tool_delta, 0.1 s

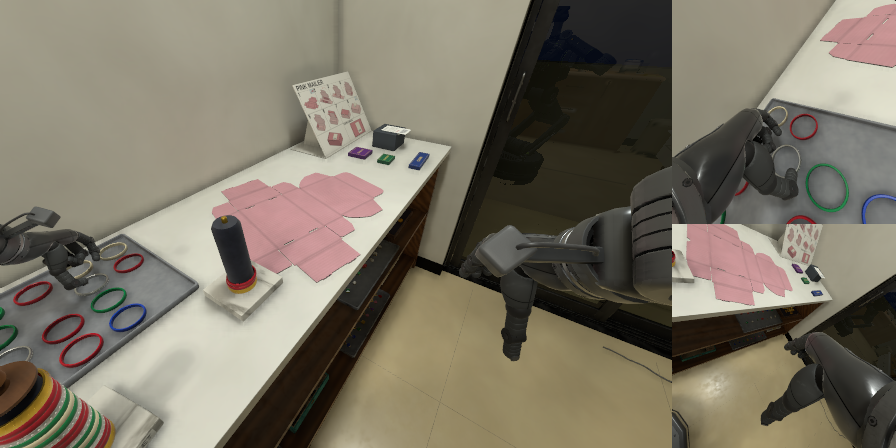R 193 288 215, 0 100 0, 0 0 100, 96, tips 15 -12 123, 21 106 124, 4 106 125, -13 107 122, -28 104 102. L -510 421 397, 20 98 6, 32 -1 -95, 37, tips 15 -11 113, 15 -83 114, 6 -43 75, -10 -40 66, -21 -39 60. Base. Camera 1266, 0 60 80, 100 0 0

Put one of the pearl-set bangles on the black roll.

R500500500500500500500 L483501512502496496501t500500500i500500500m500500499l500501500 B500500500
